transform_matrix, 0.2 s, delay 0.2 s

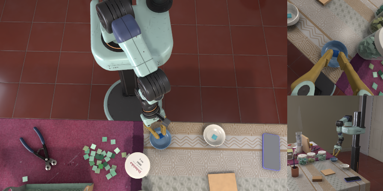R 330 118 71, 55 24 -80, 40 -92 0, 14. Camera 472 42 1006, -32 2 -95, 9 100 0
matrix: 0.730 0.400 0.555 0.330 0.318 -0.917 0.242 0.118 0.605 0.000 -0.796 0.071; gripper: 0.014

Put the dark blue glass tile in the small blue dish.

matrix: 0.729 0.400 0.555 0.337 0.319 -0.917 0.242 0.118 0.605 0.000 -0.796 0.046; gripper: 0.011
